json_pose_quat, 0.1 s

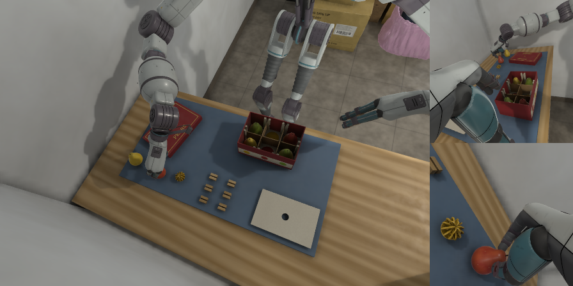R 850 -179 80, 20 -37 -91, 91 41 4, 10, tips 21 37 153, 23 79 154, 9 54 82. L 385 401 274, -9 -33 -94, -72 67 -17, 119, tips 21 14 152, 30 -130 154, 6 -130 154. Base. Camera 930 300 965, -30 -34 -89, -55 83 -13
{"right": {"position": [0.850, -0.179, 0.080], "rotation": [0.190, 0.536, 0.816, -0.101], "gripper": 0.010, "thumb": [0.021, 0.037, 0.153], "index": [0.023, 0.079, 0.154], "middle": [0.009, 0.054, 0.082]}, "left": {"position": [0.385, 0.401, 0.274], "rotation": [0.107, 0.378, -0.909, 0.139], "gripper": 0.119, "thumb": [0.021, 0.014, 0.152], "index": [0.030, -0.130, 0.154], "middle": [0.006, -0.130, 0.154]}, "base": [0.000, 0.000, 0.000]}

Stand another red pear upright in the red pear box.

{"right": {"position": [0.849, -0.178, 0.096], "gripper": 0.000, "thumb": [0.023, 0.050, 0.149], "index": [0.025, 0.067, 0.152], "middle": [0.009, 0.054, 0.080]}, "left": {"thumb": [0.021, 0.013, 0.152]}}
